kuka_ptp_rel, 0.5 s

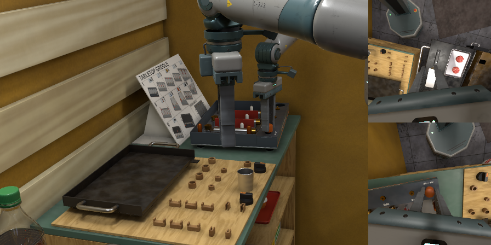R joints 47 93 -70 139 -107 74 -94, 324 -452 945, 0 -1 -100, 60 80 -1, 30. L joints 113 56 -98 110 106 -97 54, 542 328 1199, 0 0 -100, 0 100 0, 28. Torso joints 794. Base. Camera 629 1234 1528, -1 -95 -31, -100 3 -6

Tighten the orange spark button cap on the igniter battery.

R: PTP_REL {A1 -0.27, A2 -0.26, A3 0.27, A4 0.28, A5 -0.57, A6 0.53, A7 61.38}
R: GRIP(0.0)
